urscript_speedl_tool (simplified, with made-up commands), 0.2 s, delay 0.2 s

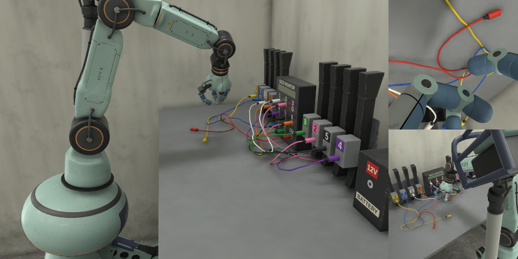R 64 309 1132, -10 91 39, -25 -41 88, 35, tips 0 28 102, 21 12 133, -21 12 133. Base. Camera 447, -2 33 94, 100 6 0

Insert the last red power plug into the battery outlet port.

speedl(in_tool([0.022, 0.126, 0.154, 0.13, 0.42, -1.05]), a=5)
rq_move(192)
set_thumb([0.000, 0.000, 0.000])
set_index([0.000, 0.000, 0.000])
set_middle([0.000, 0.000, 0.000])
set_base([0.000, 0.000, 0.00])
